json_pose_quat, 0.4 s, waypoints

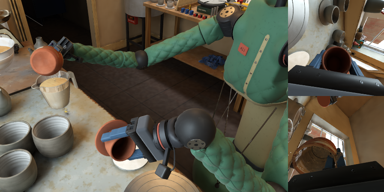R 974 -168 245, 20 89 40, -78 -11 62, 7. L 906 312 177, 74 -50 -45, 41 -20 89, 67. Base. Camera 1007 713 629, -33 -74 -58, -91 40 1
{"right": {"position": [0.974, -0.168, 0.245], "rotation": [0.417, -0.164, 0.522, 0.726], "gripper": 0.007}, "left": {"position": [0.906, 0.312, 0.177], "rotation": [0.469, 0.738, 0.426, 0.230], "gripper": 0.067}, "base": [0.000, 0.000, 0.000]}

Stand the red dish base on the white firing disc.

{"right": {"position": [0.975, -0.172, 0.247], "rotation": [0.407, -0.141, 0.500, 0.751], "gripper": 0.000}, "left": {"position": [0.869, 0.343, 0.192], "rotation": [0.583, 0.620, 0.524, 0.044], "gripper": 0.057}}
